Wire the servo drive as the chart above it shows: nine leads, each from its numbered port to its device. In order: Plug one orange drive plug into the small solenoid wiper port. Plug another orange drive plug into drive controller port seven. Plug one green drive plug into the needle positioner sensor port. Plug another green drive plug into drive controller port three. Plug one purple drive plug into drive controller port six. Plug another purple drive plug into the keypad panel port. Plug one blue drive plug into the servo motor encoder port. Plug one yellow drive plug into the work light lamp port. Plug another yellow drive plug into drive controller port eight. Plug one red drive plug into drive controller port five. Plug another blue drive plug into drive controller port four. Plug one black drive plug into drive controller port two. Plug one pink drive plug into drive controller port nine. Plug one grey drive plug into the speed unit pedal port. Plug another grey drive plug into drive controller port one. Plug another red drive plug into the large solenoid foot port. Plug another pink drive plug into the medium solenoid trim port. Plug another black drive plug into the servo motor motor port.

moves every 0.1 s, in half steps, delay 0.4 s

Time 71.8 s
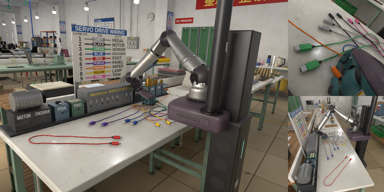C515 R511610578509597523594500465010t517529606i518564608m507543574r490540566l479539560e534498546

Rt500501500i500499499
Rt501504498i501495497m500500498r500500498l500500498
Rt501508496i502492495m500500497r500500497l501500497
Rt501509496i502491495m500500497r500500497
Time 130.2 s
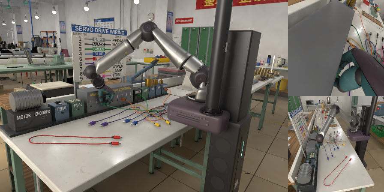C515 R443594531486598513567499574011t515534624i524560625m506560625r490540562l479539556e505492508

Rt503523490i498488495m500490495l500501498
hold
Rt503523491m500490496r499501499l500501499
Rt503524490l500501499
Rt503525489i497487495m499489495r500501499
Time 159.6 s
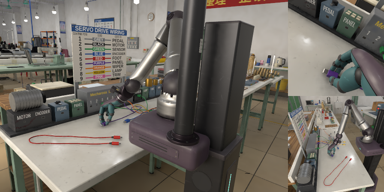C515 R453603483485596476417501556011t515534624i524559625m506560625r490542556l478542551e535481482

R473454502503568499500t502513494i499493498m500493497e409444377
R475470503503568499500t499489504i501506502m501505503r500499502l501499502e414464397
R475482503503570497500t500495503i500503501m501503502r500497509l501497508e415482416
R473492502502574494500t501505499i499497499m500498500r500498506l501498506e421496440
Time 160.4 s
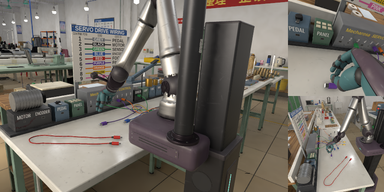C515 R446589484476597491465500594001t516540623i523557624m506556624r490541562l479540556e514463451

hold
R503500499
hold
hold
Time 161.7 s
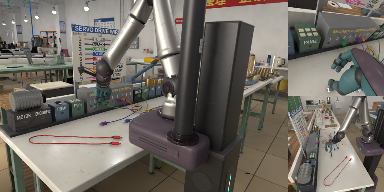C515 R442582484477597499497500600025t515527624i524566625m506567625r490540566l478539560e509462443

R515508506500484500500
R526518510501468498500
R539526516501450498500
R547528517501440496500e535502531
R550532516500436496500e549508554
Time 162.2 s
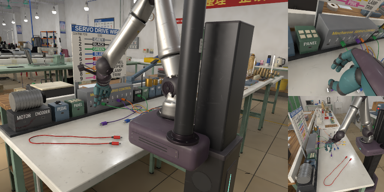C515 R442581484477597499497500600025t515527624i524566625m506567625r490540566l478539560e510461443

R551536514500436496500
R549540513501438496500
R542546513501444498500
R534550512502452501500
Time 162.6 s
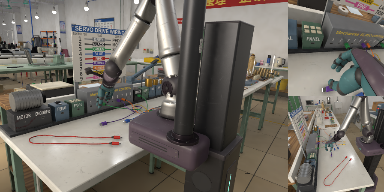C515 R448585487479598494470499595025t515527624i524566625m506567625r490540566l478539560e514462447

R523538507502468501500
R511522504
hold
hold
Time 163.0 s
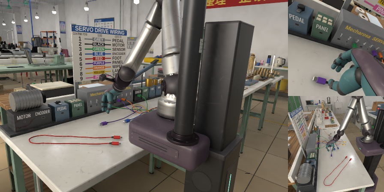C515 R456593489485598488440501580025t515527624i524566625m506567625r490540566l478539560e526467463

hold
hold
R490510487493498506500
R478524478488494513500
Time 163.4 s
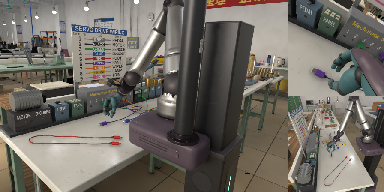C515 R458597490486598487432500573025t515527624i524566625m506567625r490540566l478539560e530471469

R474534474486494514500
R478536478489494511500
R486534486
R492530488
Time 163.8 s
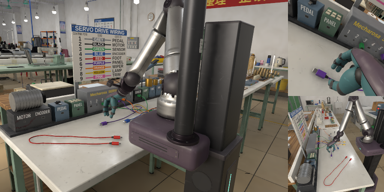C515 R456598488484597484431500572025t515527624i524566625m506567625r490540566l478539560e531473473

R496520494499500502500
R500510496
hold
Rt500505500i500495500m500496500
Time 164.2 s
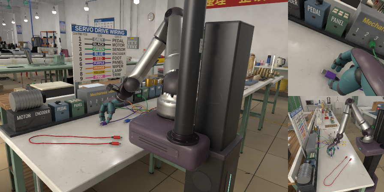C515 R453604485480596479429501570025t515527624i524566625m506567625r490540566l478539560e532481482

hold
Rt500505500i500495500m500496500
Rt500504500i500495500m500496500
Rt500504500m500496500
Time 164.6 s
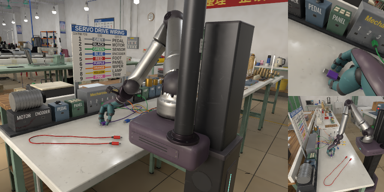C515 R452605485479596479429500571023t515528624i524565625m507566625r490540566l478539560e532483483

Rt500499500i500499500m500496501
Rt500501499i500498499m500501500
Rt502515495i498491497m499495498r500500499l501500499
Rt503529489i497486495m499489495r500500497l501500497
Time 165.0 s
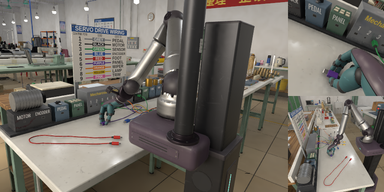C515 R452605485479596479429500571014t515532625i524560626m507561625r490540566l478539560e532483484

Rt505535483i497482492m499484492
Rt505533484r500500497l501500497
Rt505531486i497482493r500500497l500500498
Rt504525490i496487495m498488495l500500498
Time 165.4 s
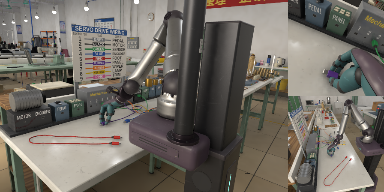C515 R452605485479596479429500571012t515533624i524559625m506561625r490540565l479539559e532483484

Rt504523491i496488495m498489495r500500497l500500498
Ri497488495l500501498
Rr500501497l500501498
hold
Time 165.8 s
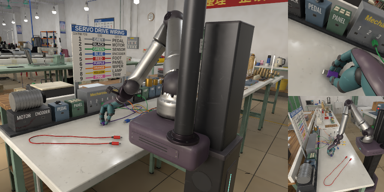C515 R453605485480596479429500571010t514534624i525558625m508560624r490540561l479540556e532483484

Rt504522492m499490496r500501498l500501498
hold
R503490499
R501470498500502500500i497488496r499501499l500501499
R496446499502512501500t503519493i498490496m499492496
R490428498503530499500t503515495i498492497m499493497
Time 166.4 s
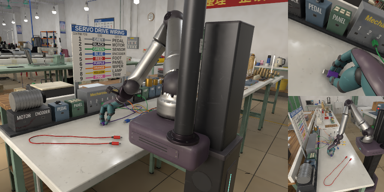C515 R452605485480596479429500570011t515534624i524559625m507560624r490541557l478541552e532483483

R482426497501548496500r500501499
R475434499501560496500t503516495i498491497
R471446497503568497500t503520493i498489496m499491496
R468462498503572497500t503523491i498487495m499490495
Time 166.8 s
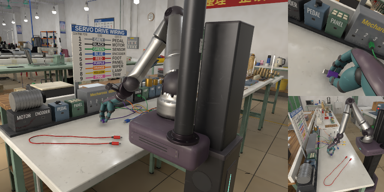C515 R452600485479596480432500573011t515534624i524559625m507560625r490542556l478542551e532479480

R468478498503576497500t504525490i498486495m499489495e420488436
R468490498502580494500e427508473
R471498497501580492500m500489495e429520500
R472502495499580491500
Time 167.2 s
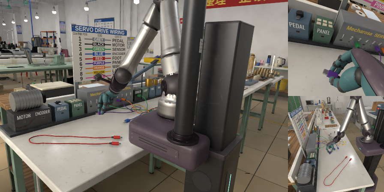C515 R447589485475596490464500593011t515534624i523559625m506560624r490543556l478542551e515464454

R473504493497578492500
R472506495497574492500t503523490i497487495m499490495
R474508496498568495500
R475510497498560495500
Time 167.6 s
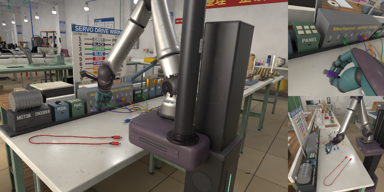C515 R442588486475597503509500600010t515534624i524559625m506560624r490543556l478542551e504466451

R480512496498552495500t504522492m500490496
R484512498497546497500t503517494i499490496m500492497
R486510499499536497500t503518494
R492506499499524497500t503518494
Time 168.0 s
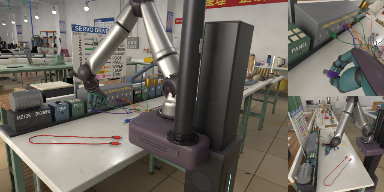C515 R437589485480598509543500590010t514534624i523559625m506560624r490543556l478542551e495470454

Ri498490497
R502500501500504500500
hold
hold
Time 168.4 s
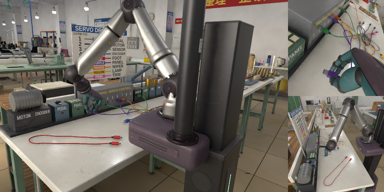C515 R434591485485598513564500577011t514534624i524559625m506560625r490543556l478542551e487476456

hold
Rt503517495i499491497m500493497
R495500507501500503500
R475506525506502507500
R454512544511504511500t502516495
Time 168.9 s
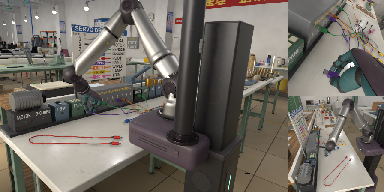C515 R434591485486598513567500575011t514534624i523559626m506560625r490543556l478542551e486478457

R440516558514506514500t502515495i498492497
R438514559514506514500m499494497
R450508549511504511500
R464504535
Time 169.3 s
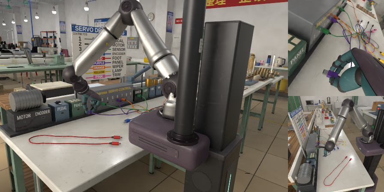C515 R432592487484598515567500574011t515534624i524559626m507560625r490543556l478542551e485478457

R478500523t503516495i499491497m500493497
R486500514
R492498510
R493498508t502515495m499493497
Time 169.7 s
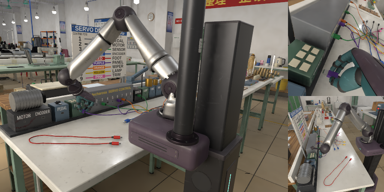C515 R421594497478595522569499572011t514534624i523559626m506560624r490543556l478542551e479485460

R493498508
R493498508t503517494m499492497
R493500506t504519493i498490496m499491496
Rt505521492i498489496m500490495
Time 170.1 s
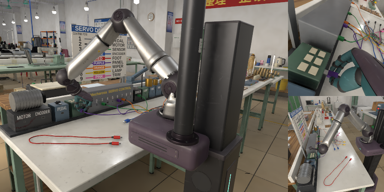C515 R419594499478595522569499572011t514534624i524559626m507561625r490543556l478542551e478486461

Rm500489495
Rt506522492i497488496
hold
hold
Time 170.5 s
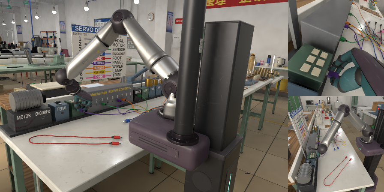C515 R418594500478595522569499572011t513534624i524558625m506561625r490543556l478542551e477487461

Rt506522491i498488495
Rt508532485i498482492m498484492
Rt508534484i497482492m498483492
R495498502502506501500t508535483i496481492m499482491
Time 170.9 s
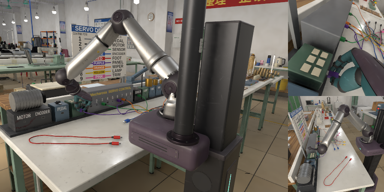C515 R418594500478595522569499572010t513534624i523559626m507561625r490543556l478542551e477487461

R492498503502518501500
R490498504500524500500
R489500506499524502500t509534484
R487500510499518502500
R487500512t510532485i499483493m499484492
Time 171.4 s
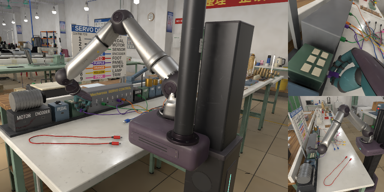C515 R418594500478595523570499572010t513534624i522558625m505560624r490543556l478542551e477487461

R486500514502506501500
R483500515t512531486
hold
R489500511501500503500t508530486i497484493m500485493
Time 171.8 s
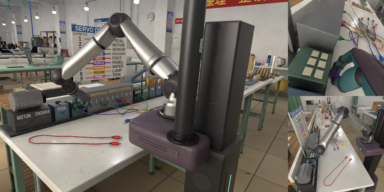C515 R417594500481595525578499562010t511535624i522558625m506560624r490543556l478542551e474491461

hold
hold
hold
R495500507501490503500
